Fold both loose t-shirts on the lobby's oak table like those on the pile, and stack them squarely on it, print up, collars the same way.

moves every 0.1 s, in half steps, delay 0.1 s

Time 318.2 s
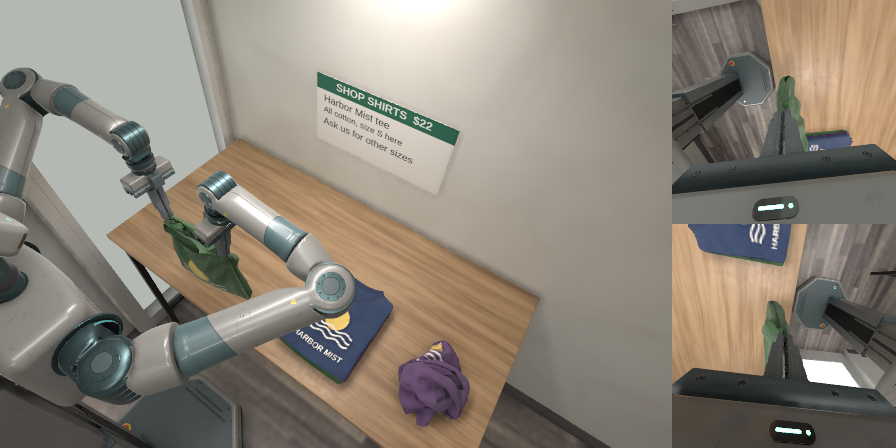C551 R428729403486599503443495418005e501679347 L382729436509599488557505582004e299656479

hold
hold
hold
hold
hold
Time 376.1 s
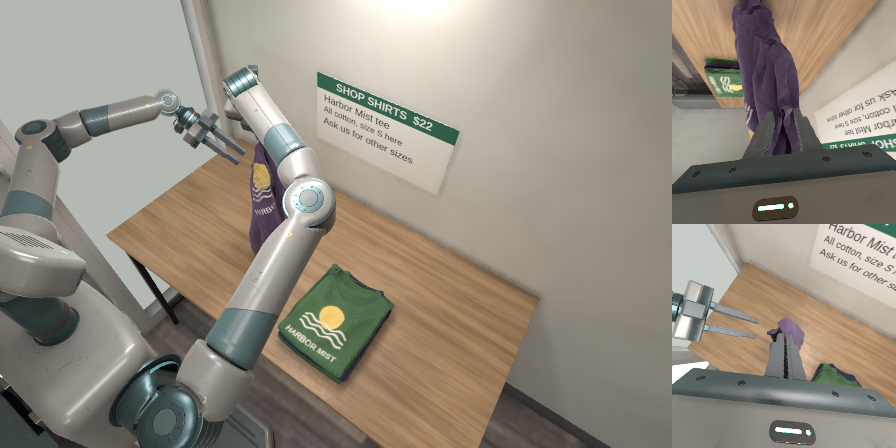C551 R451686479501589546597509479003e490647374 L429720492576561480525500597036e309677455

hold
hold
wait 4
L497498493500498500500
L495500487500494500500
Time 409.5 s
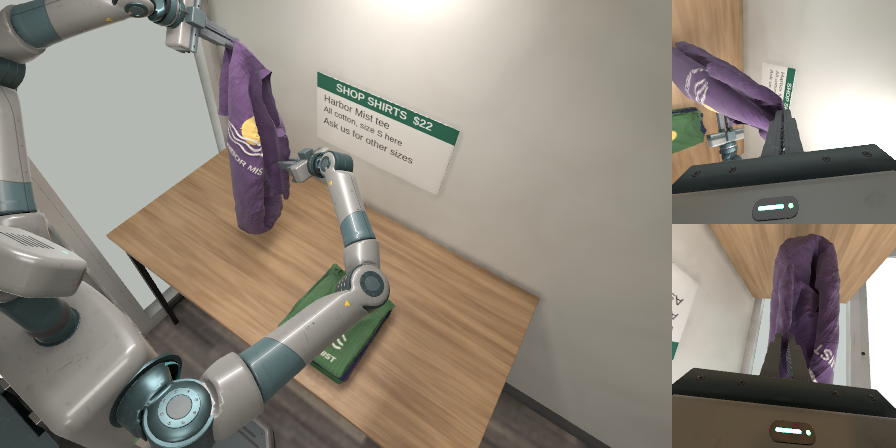C551 R464711479440553559430500429011e519694356 L441621486551564557513429569003e328606432

R500498496502500499494
hold
hold
hold
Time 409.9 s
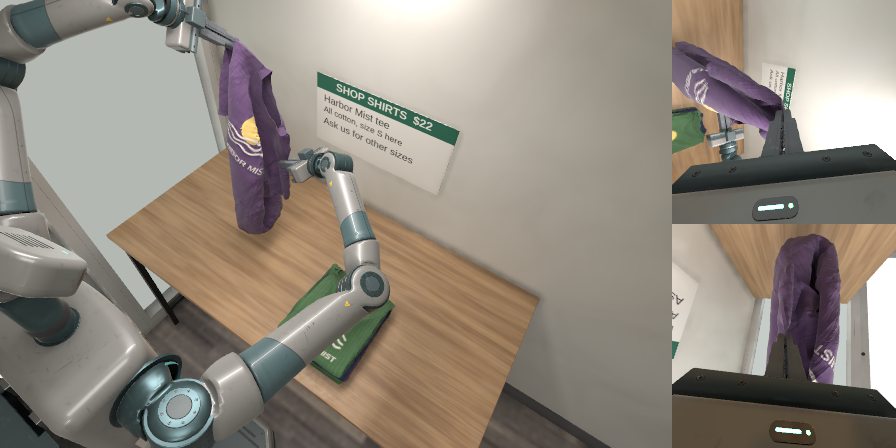C551 R465711478440553560430501429003e519695356 L441621486551564557513429569003e328606432

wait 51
R500496496
hold
hold
R505490492499502498500 L499498496
R512482487499504496500 L496498500
R522466479498506490500 L493500503
R532450471497506486500 L488500507
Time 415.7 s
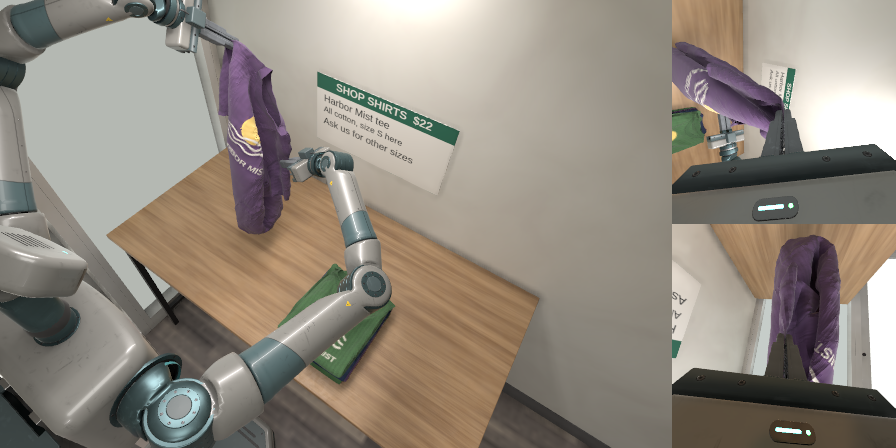C551 R465710478441554560429501429003e520694355 L440621486551564557513429569003e327607432

R542432465497508480500 L485502510
R550422458495510476500 L482504513
R556412455496512472500 L478506517
R560408454497512469500 L477506517
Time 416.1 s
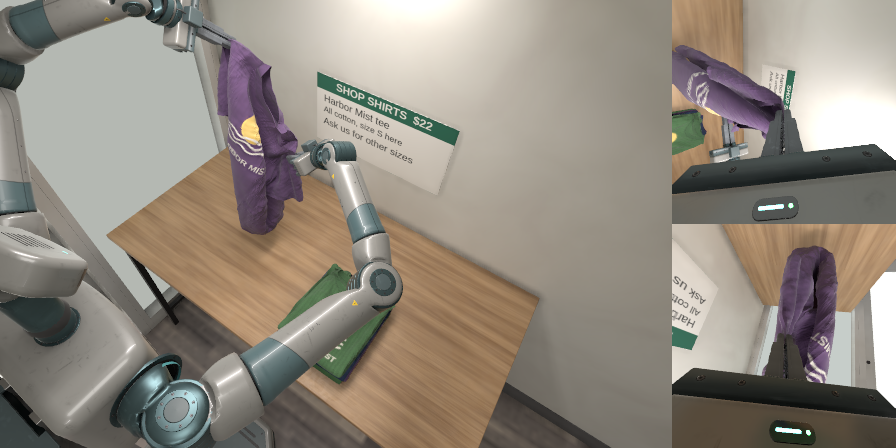C551 R471702474449560562427506432003e525684352 L438622488551564557513429569003e326608432

R558402455498510467500 L475506520
R554404456497510465500 L475506520
R547408461498510467500 L476508522
R539412468498508467500 L478508521
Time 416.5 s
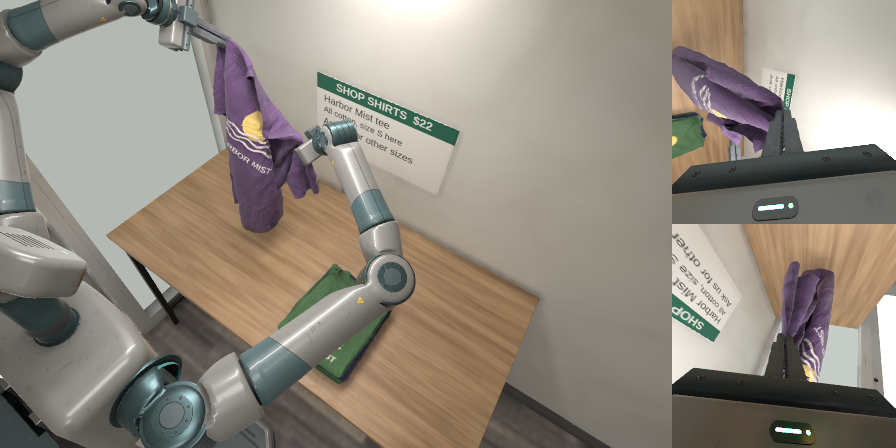C551 R482685466466569563425521437003e528669347 L434623492551564557513429569003e323610434

R532418473501506468500e488416492 L476510522502502499500
R528420477501506468500 L474510523502504499500
R523420481502504465500 L472514523503506501500e486520509
R519418482502504465500 L471514524503508503500e486520509
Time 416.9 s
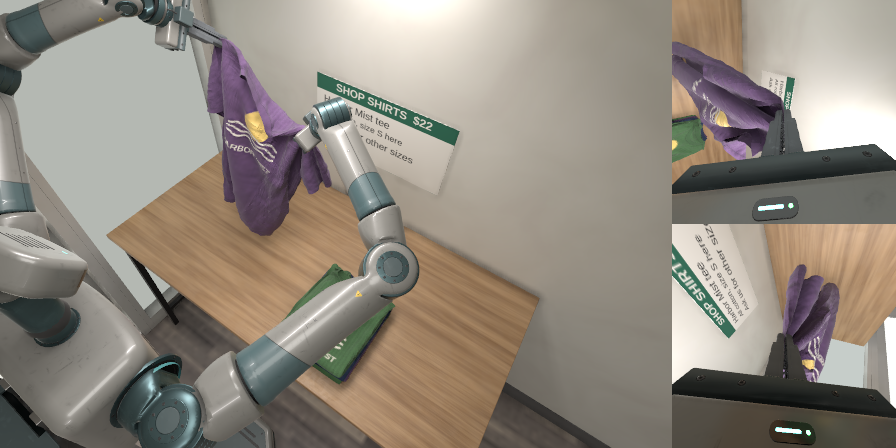C551 R487672462482574565427534440003e527655344 L431626496552564557514428568003e320613435

R517416483503504463500 L469516527504512505500e485522512
R517416483502502461500 L468518529505514507500
R517416483504502460500 L469520531505516507500
R518416485504500460500 L467522532505516507500
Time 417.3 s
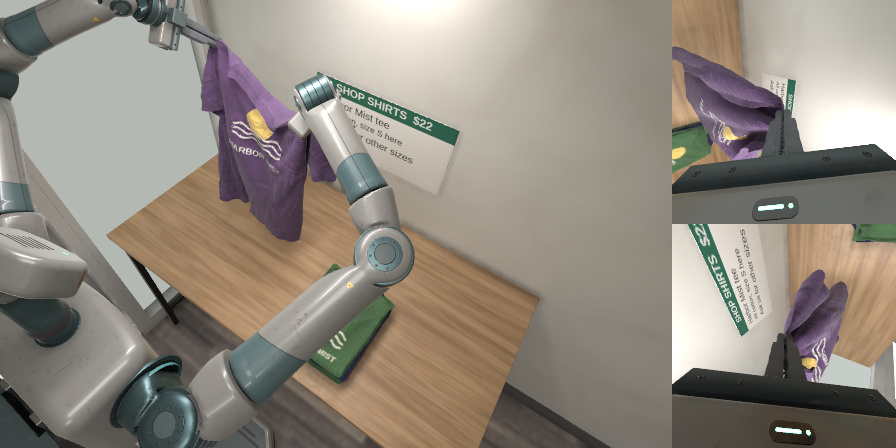C551 R489661461496575566434547442003e523643344 L426628501553564555519428566003e316617436

R516420485507500461500 L469522531507518506500
R514422486507498463500 L470520528507518506500
R512428487506498466500 L473518525507518506500
R512434487508496469500 L474516523507516506500
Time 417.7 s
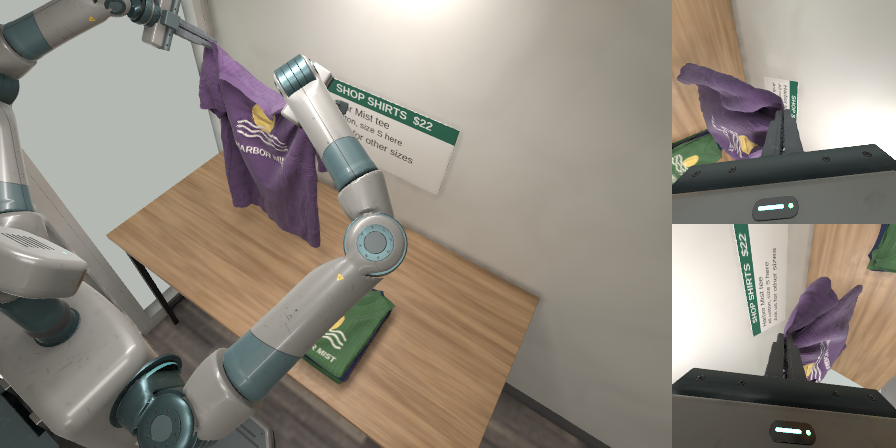C551 R492647459513572568447563443003e519633343 L421632507556565551529426561003e312622439

R510444488507496472500 L478514521507514506500
R509452490506496476500 L482512515506512504500
R507462491504498483500 L487510511504510505500
R503474492502498489500 L491506505
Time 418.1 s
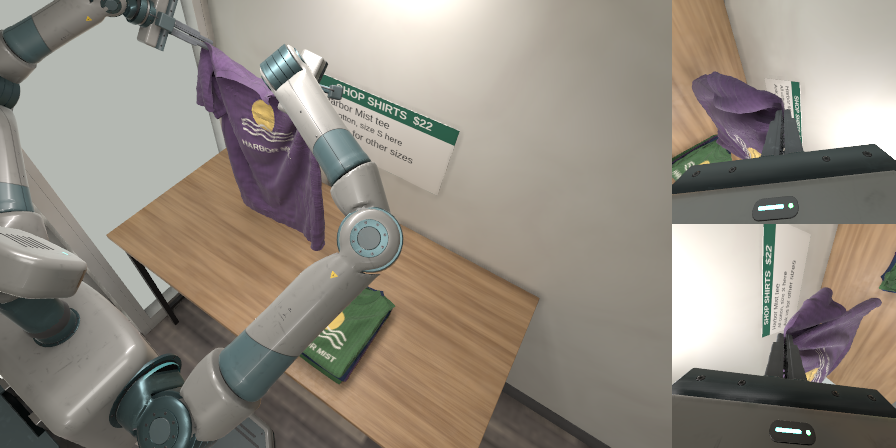C551 R494638458522567571459572445003e516627341 L417635511558565549536426556003e310626441

L494500502
hold
R502496495502500499500
hold
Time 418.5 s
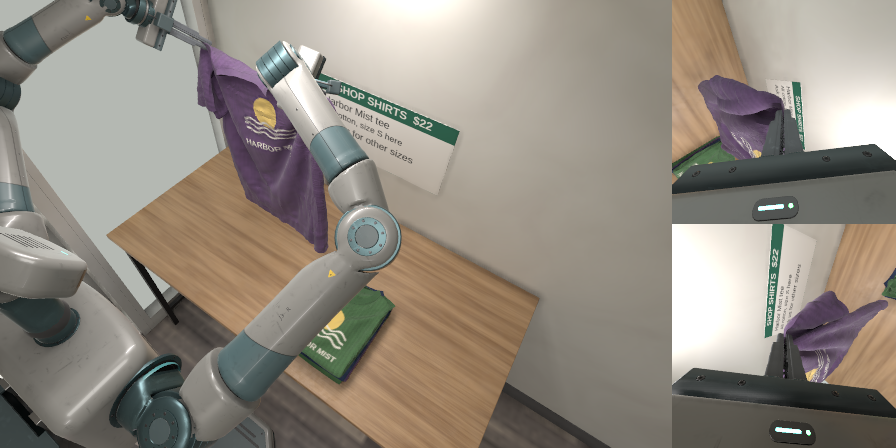C551 R494636458524566571462574445003e516625341 L416636512558565548538426555003e309627441

hold
hold
hold
hold
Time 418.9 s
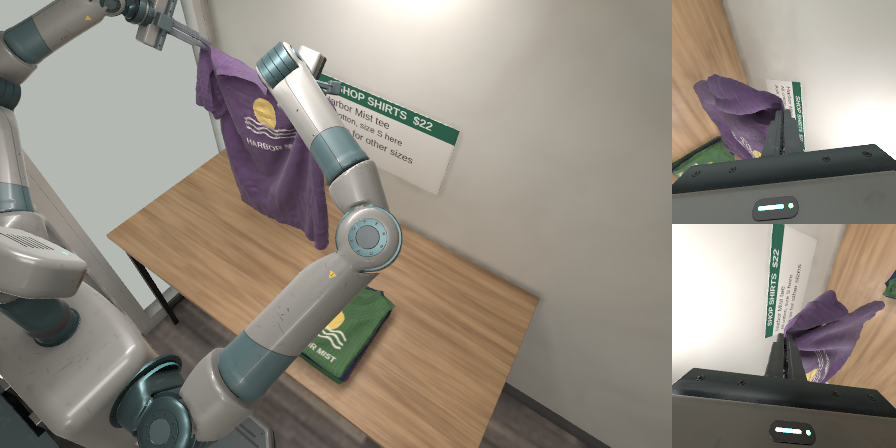C551 R494636458524565572462574445003e516625340 L416636512558565548538426555003e309627441

hold
L502498495500502500500
hold
hold
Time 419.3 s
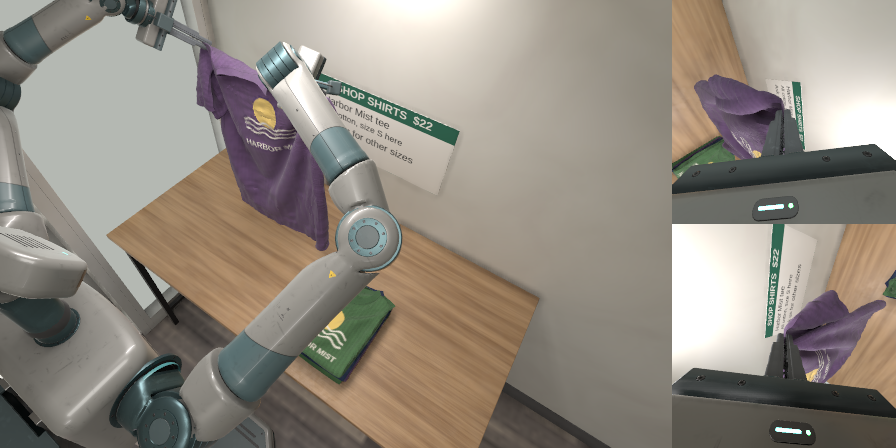C551 R494636458524565572462574445003e516625340 L416636512559566548538426555003e309627441

hold
hold
hold
hold
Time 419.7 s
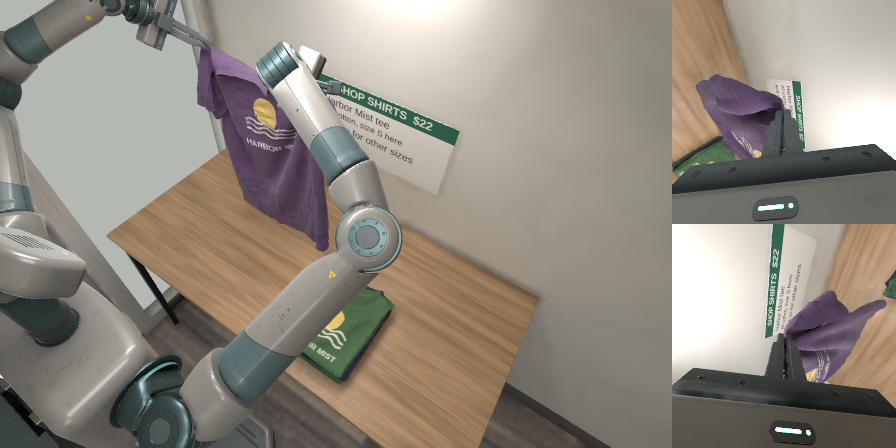C551 R494636458524565572462574445003e516625340 L416636512559566547538426555003e309627441

hold
hold
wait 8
B501501500
B506509500
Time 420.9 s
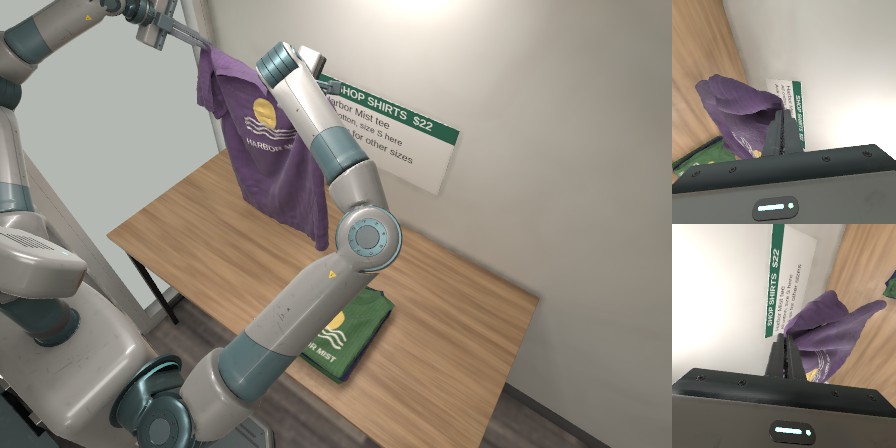C551 R494636458524565572462574445003e516625340 L416636512559566547538426555003e309627441

L500496496 B515522500
B522534499
B525538500
B523535500
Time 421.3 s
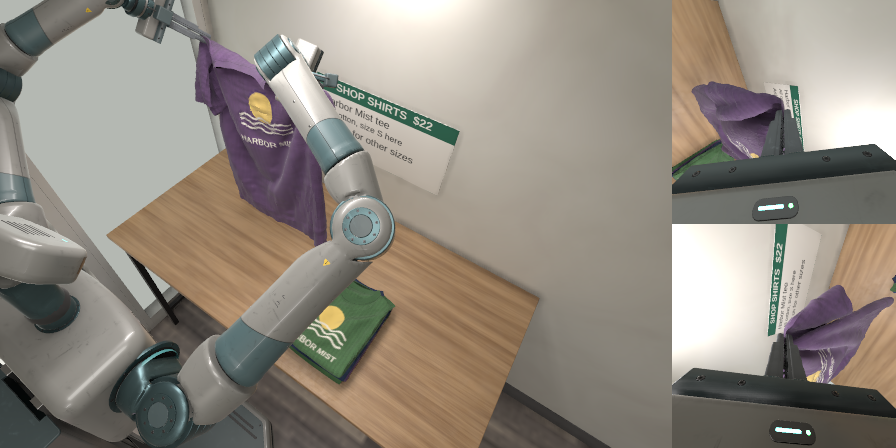C551 R491636467524565572461575446003e512626350 L414635521559566548539426555003e306627450

B517525501
hold
L511478462504500500500
hold
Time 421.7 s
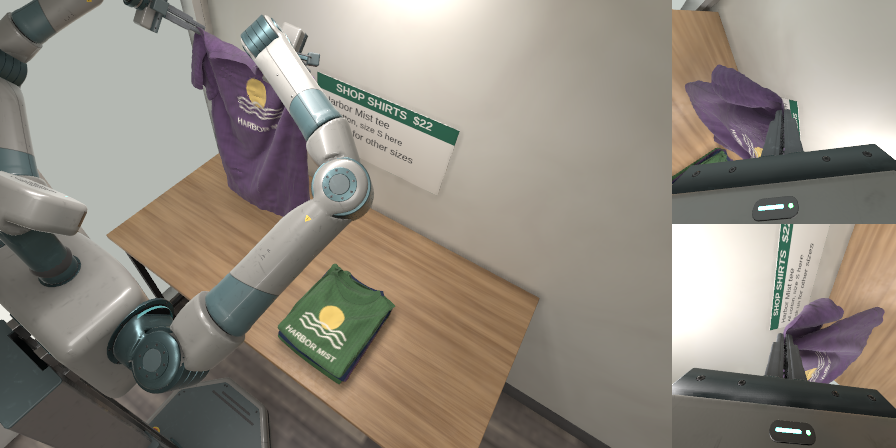C551 R484637483525566571462574444003e508625361 L406638537559566547538426556003e301627462

L510486475
hold
hold
hold
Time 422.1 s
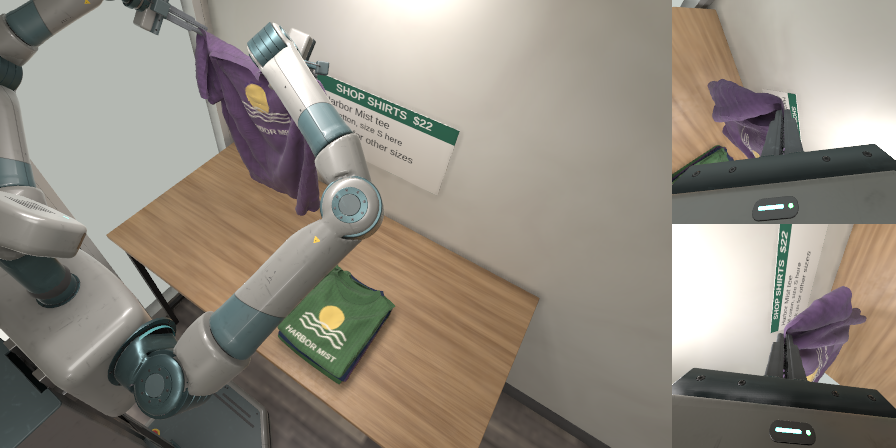C551 R488635475524565572462575446003e508625360 L410635529559565548539425554003e301627461

hold
hold
hold
hold
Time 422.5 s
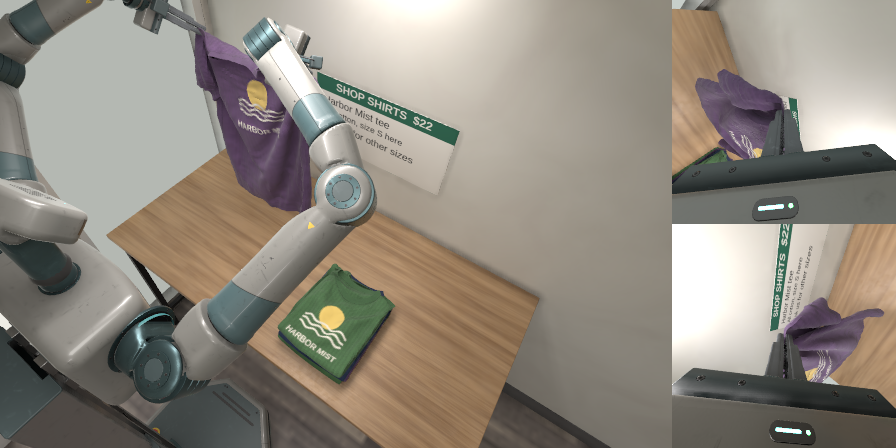C551 R485637480525566571462574445003e507625361 L407637534559565548538426555003e301627462

hold
hold
R498502505 L498502505
hold
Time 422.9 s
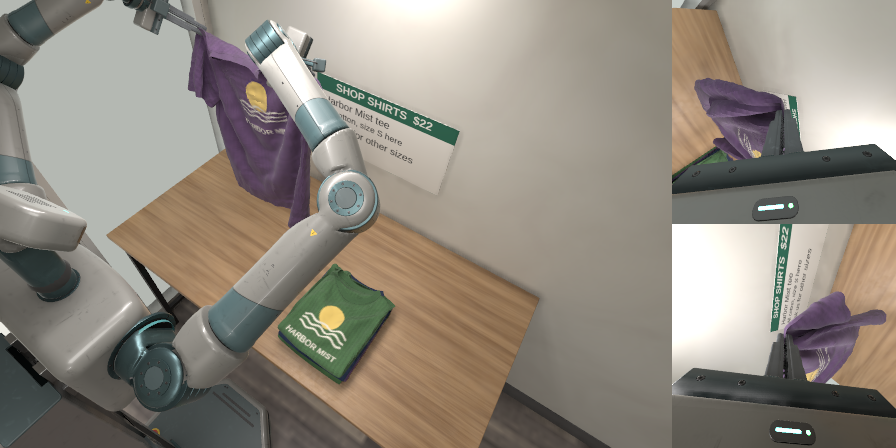C551 R486636478524565572462574445003e508626361 L409636532559565548538426555003e301627462

hold
hold
hold
hold
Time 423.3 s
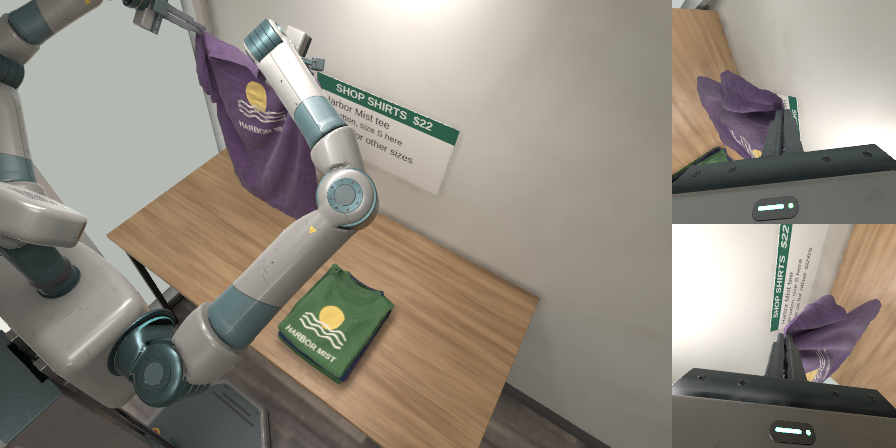C551 R486636478524565572462574445003e508625361 L408636532559565548538426555003e301627462

R501498497
R497498499 L497500499
R491498493499502498500 L490500495501498502500
R484496485499504496500 L479500489503496501500
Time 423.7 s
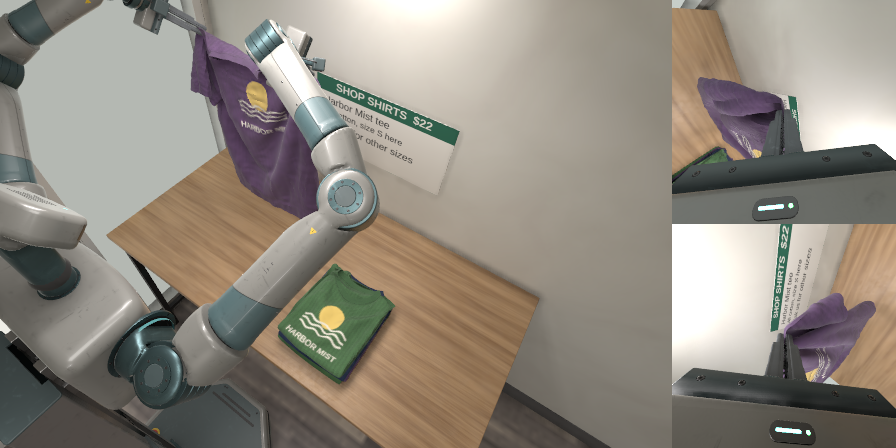C551 R486636478524565572462574445003e508625361 L408636532559565548538426555003e301627462

R473496474498506494500 L463498482505494502500
R464498467499508492500 L448498477506492504500
R456500463499510492500 L439498474507490506500
R454500462498510490500 L434500473508490505500
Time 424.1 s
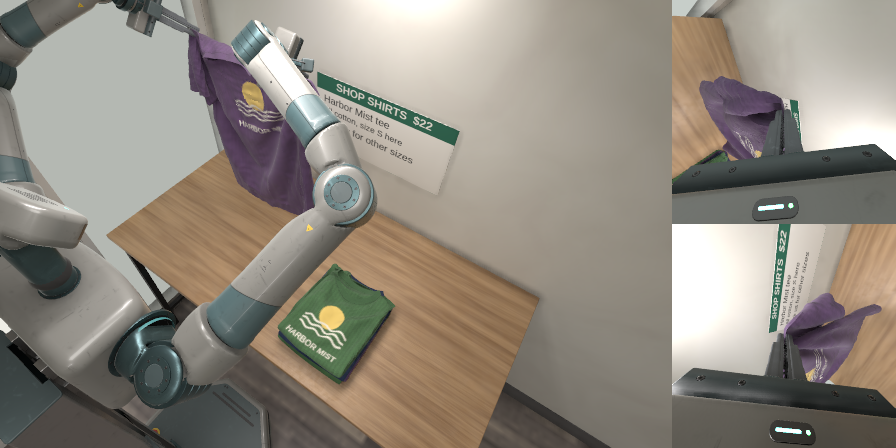C551 R482636475529565570462575446003e506623361 L402636530556565551538425554003e297628460

R454500462496510491500 L435500475508490505500
R459502466497510493500 L440502478507490506500
R468500472498508494500 L454500481
R479500478 L469500486503494503500
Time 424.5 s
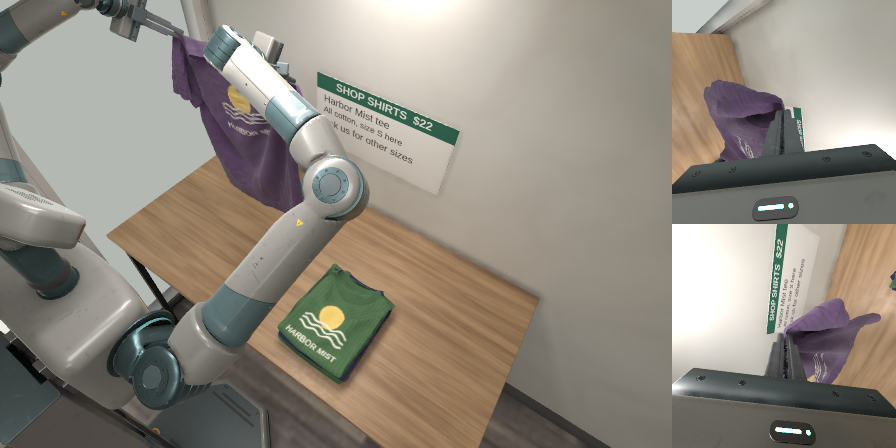C551 R474636470536564568463576447003e503619361 L392637527551564557537424553003e288630458

R490500485 L483498489
hold
hold
hold
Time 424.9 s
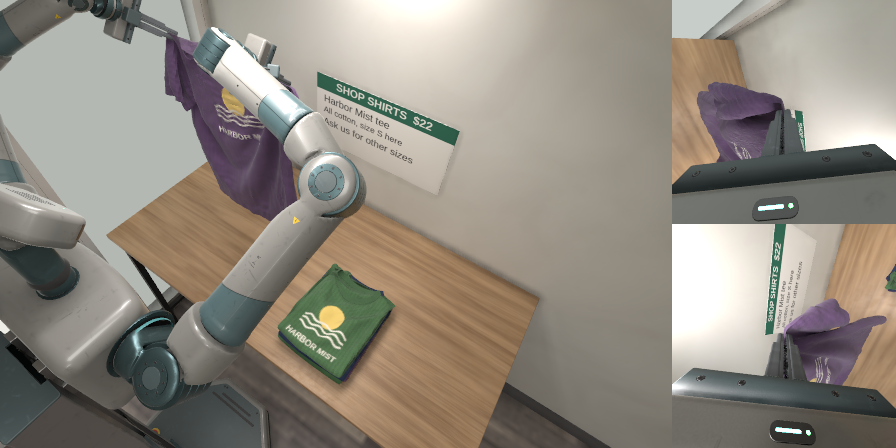C551 R472637468538564567463576447003e501618362 L389637526550564559536423553003e286631456

hold
hold
hold
hold
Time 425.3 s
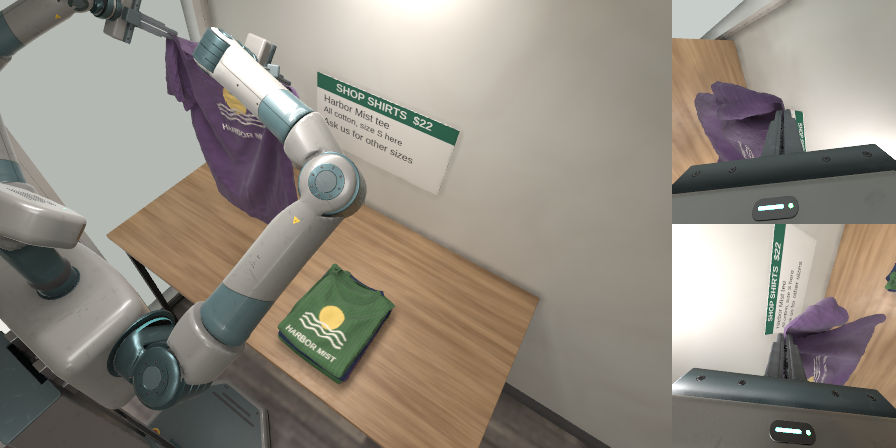C551 R472637468538564567463576447003e501618362 L389637526549564559536424553003e285631456

R502496493
hold
hold
hold
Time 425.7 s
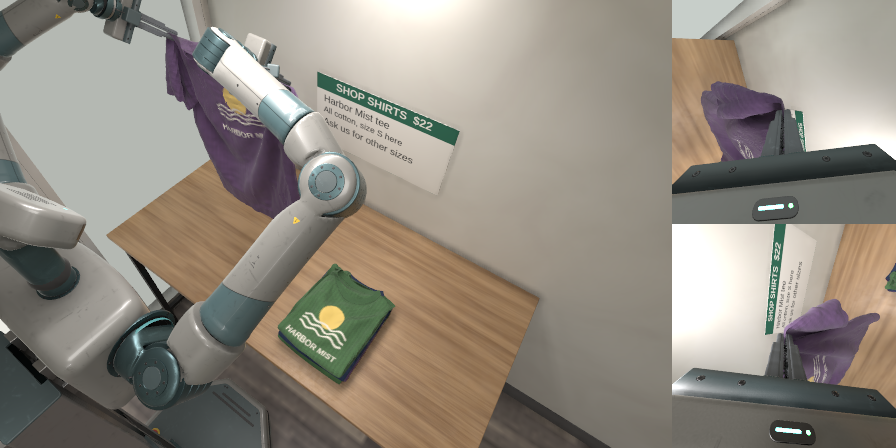C551 R472637468538564567463576447003e501618362 L389637526549564559536424553003e285631456

hold
hold
R500498496
hold
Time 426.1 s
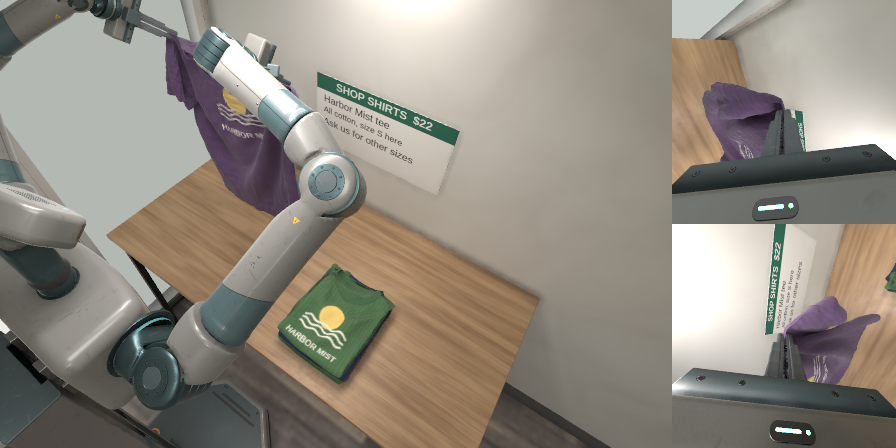C551 R472637468538564567463576447003e501617362 L389637526549564559536424553003e285631456

R523480526 L523478526e534478506
R553452572 L555450571e589456520
R545462556 L545460556
R498506490 L498504490
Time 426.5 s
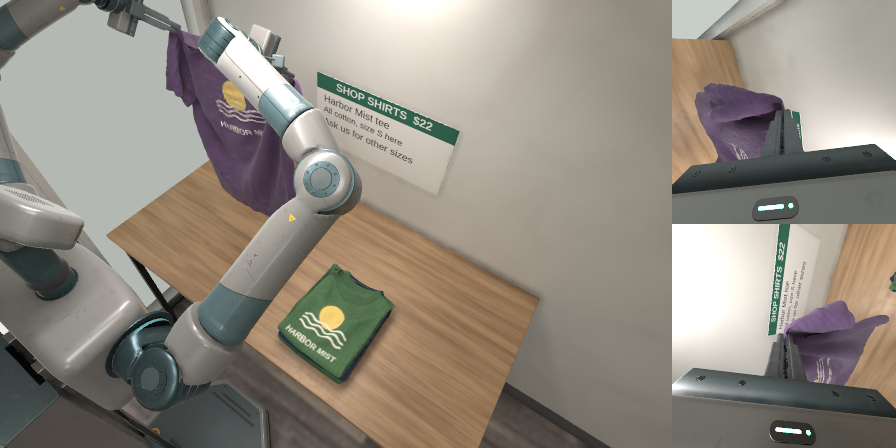C551 R476632474537565567463576447003e500618363 L393633532550564558536424553003e290628457

R446552413 L444550414
R405572361 L403572361e369574464
R423546388501500497500 L422546388
R487498477 L485498476
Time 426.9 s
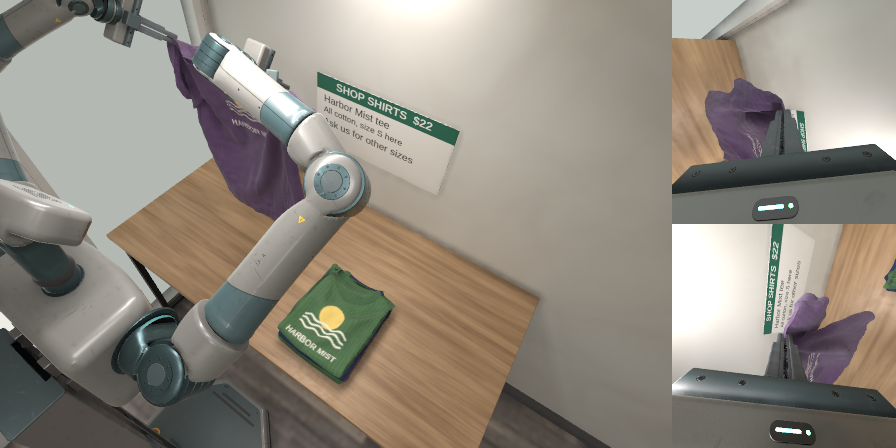C551 R469640464537564567463577447003e502617361 L386640522549564559536423553003e283632455

R555452573 L557452571
R605430636 L605428636e643426540
R590452607 L588450608499500503500
R523496515 L518496514
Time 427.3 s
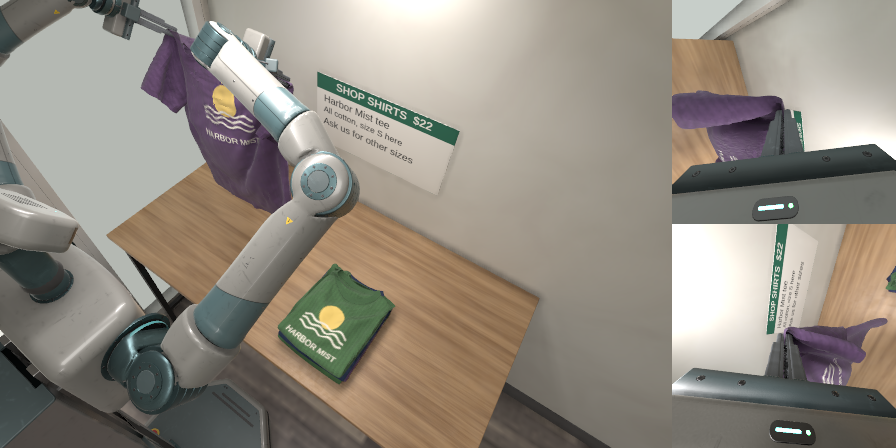C551 R472635469538564567464576447003e500618363 L389635527550564558536424553003e288629457

R445536416 L443536417
R393556352e533492451 L390558351e368572462
R409544372 L407544373
R479504467 L477504468
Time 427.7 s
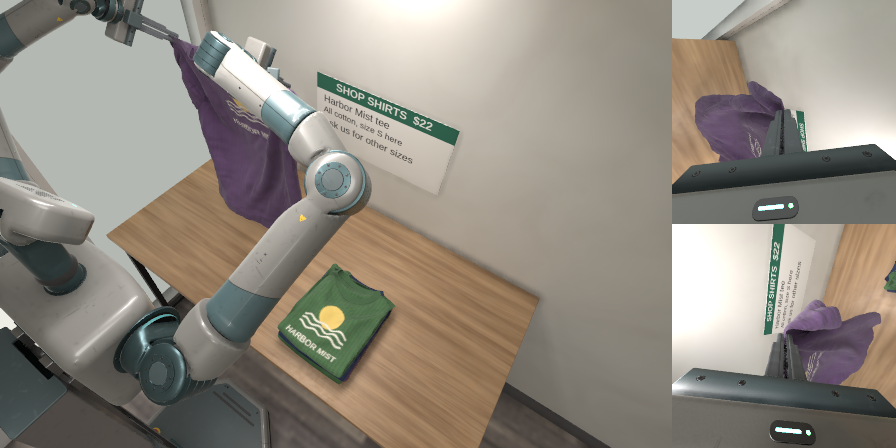C551 R469639464538564567464577447003e501617361 L386639522549564559536423553003e283632455

R542478548 L542476548
R566480573 L564476572
hold
R516492515
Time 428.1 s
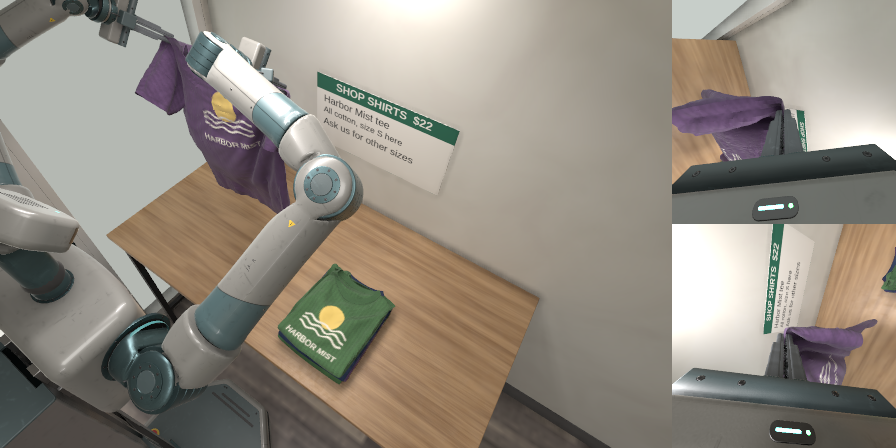C551 R470637465538564566464576447003e501618361 L387638524549564559536424553003e284631456

hold
hold
R487488483
hold
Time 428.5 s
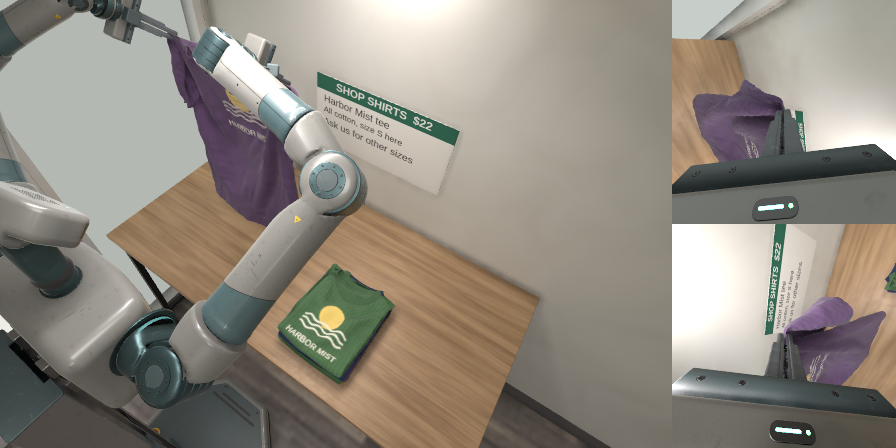C551 R471636467538564567464577447003e501617362 L388637525549564559536423553003e285631456

L513502506
hold
hold
hold
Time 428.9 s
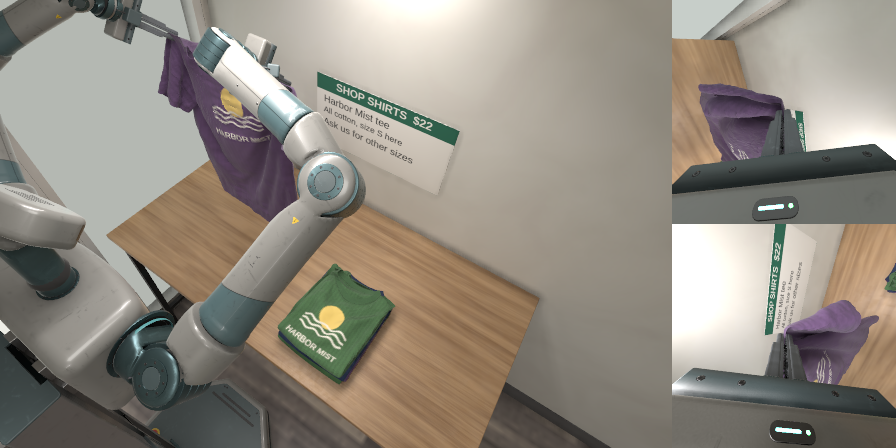C551 R472637468538565566463576447003e501618362 L389637526549564559537424553003e286631456

hold
hold
hold
hold
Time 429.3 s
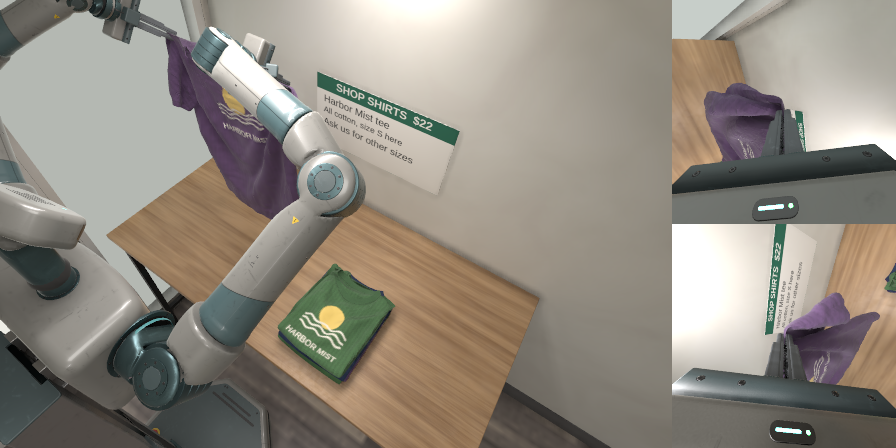C551 R472636468538564567464577447003e501617362 L389637526549564559536423553003e285631456

hold
hold
L500498496
hold
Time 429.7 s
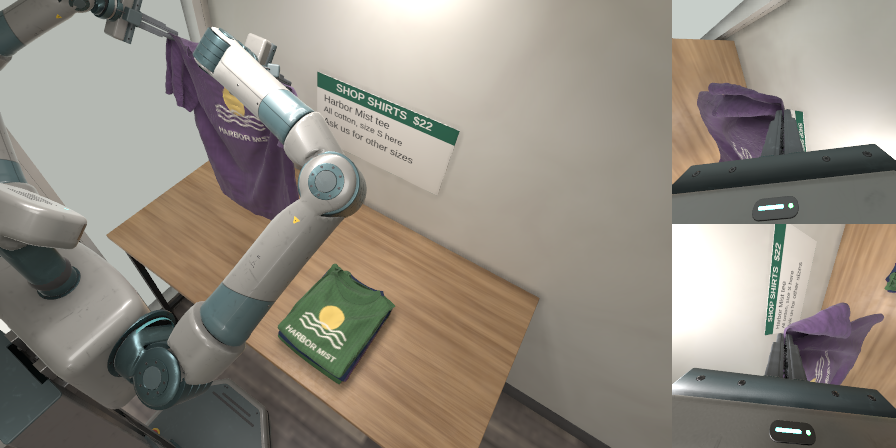C551 R473637468538565566463576447003e501618362 L389637526549564559537424553003e286631456

hold
hold
hold
hold
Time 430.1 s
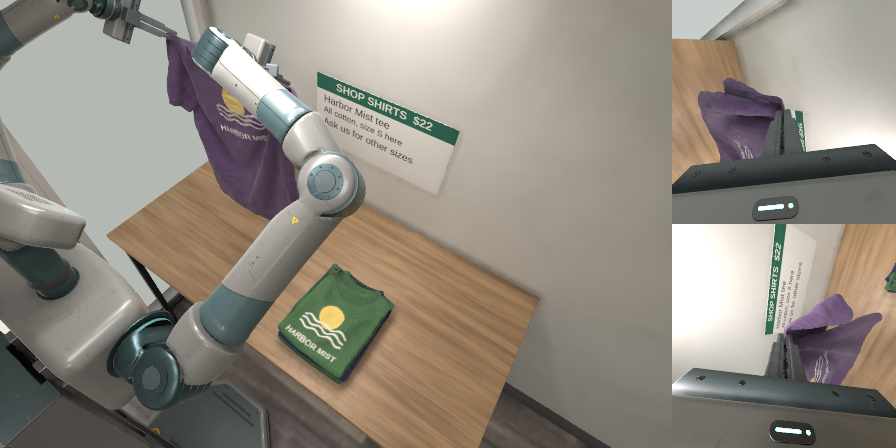C551 R472637468538564567464576447003e501617362 L389637526549564559536423553003e285631456

hold
hold
hold
hold
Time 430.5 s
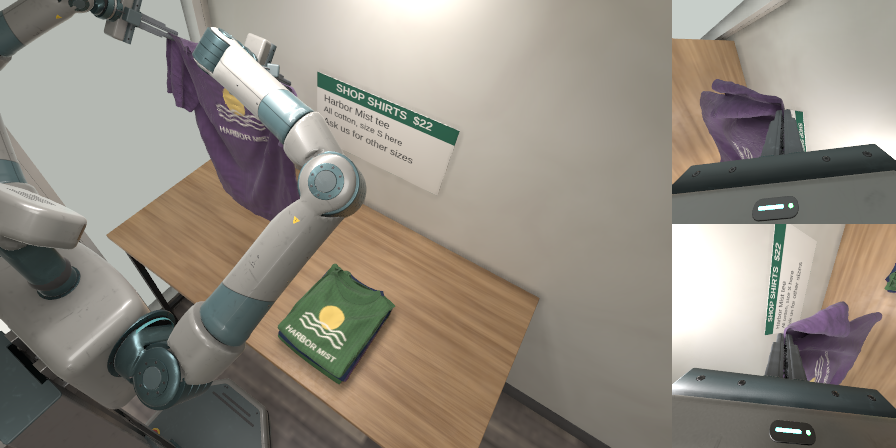C551 R472637468538564566464576447003e501617362 L389637526549564559537424553003e285631456

hold
hold
hold
hold
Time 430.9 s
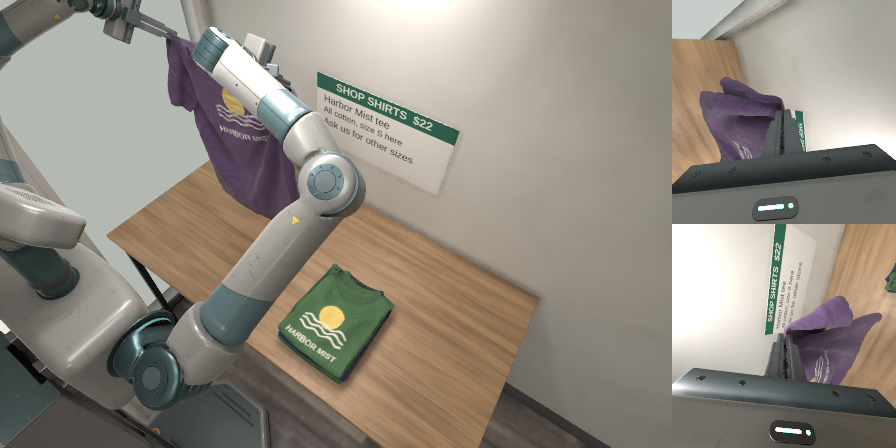C551 R472637468538564567464576447003e501617362 L389637526549564559536424553003e285631456

hold
hold
hold
hold
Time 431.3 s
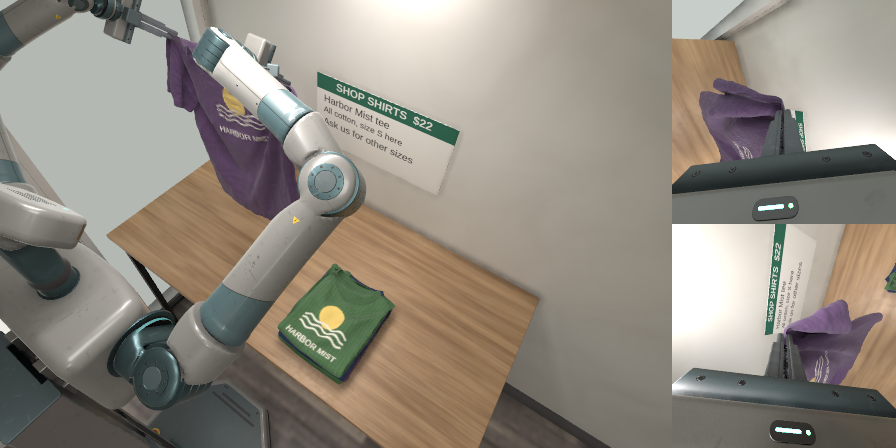C551 R472637468538564566464576447003e501617362 L389637526549564559536424553003e285631456

hold
hold
hold
hold
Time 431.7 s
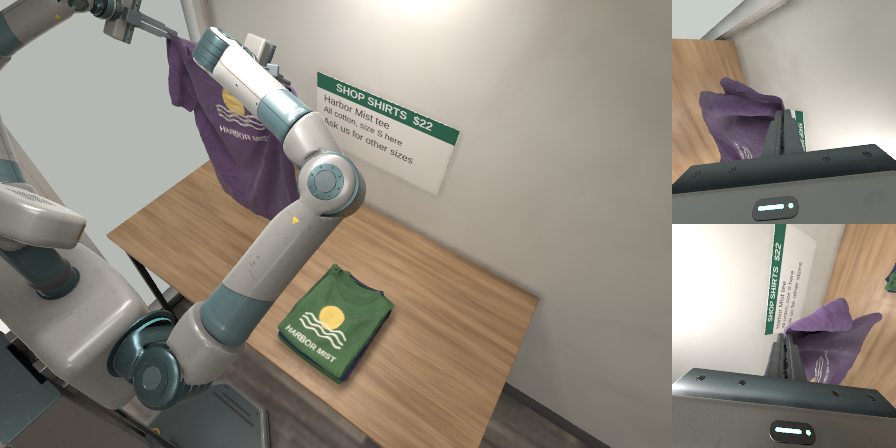C551 R472637468538564567464576447003e501617362 L389637526549564559536424553003e285631456

hold
hold
hold
hold
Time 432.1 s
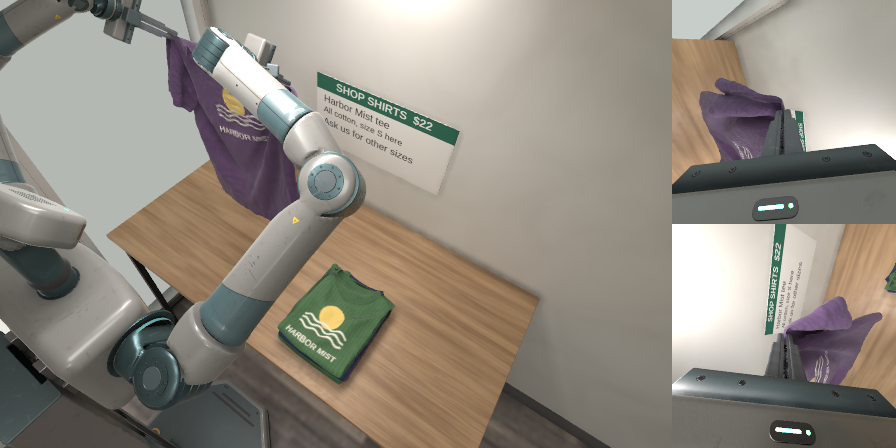C551 R472637468538564566464576447003e501617362 L389637526549564559536424553003e285631456

hold
hold
hold
hold
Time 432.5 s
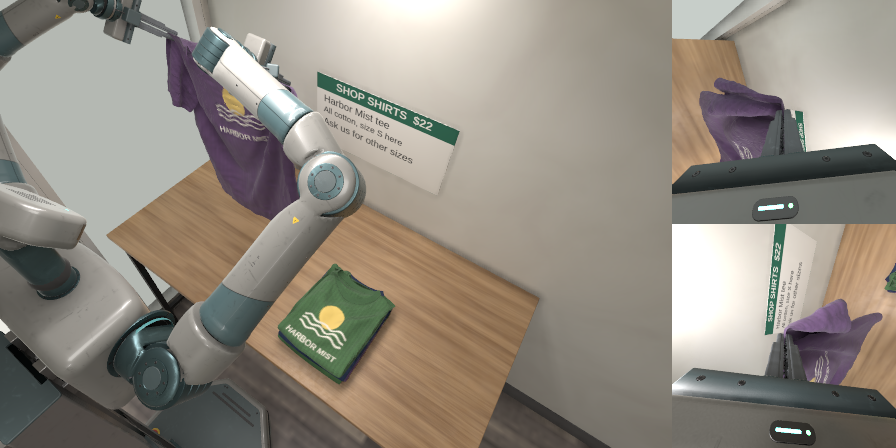C551 R472637468538564566464576447003e501617362 L389637526549564559536424553003e285631456

hold
hold
hold
hold
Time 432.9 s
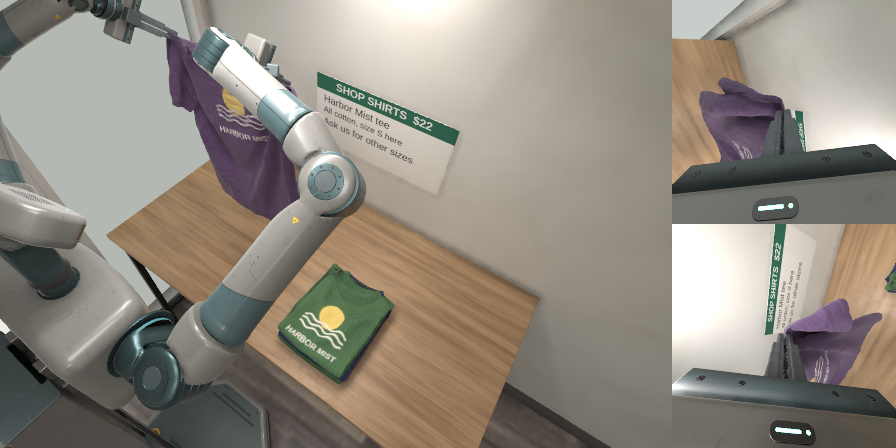C551 R472637468538564566464576447003e501617362 L389637526549564559536424553003e285631456

hold
hold
hold
hold
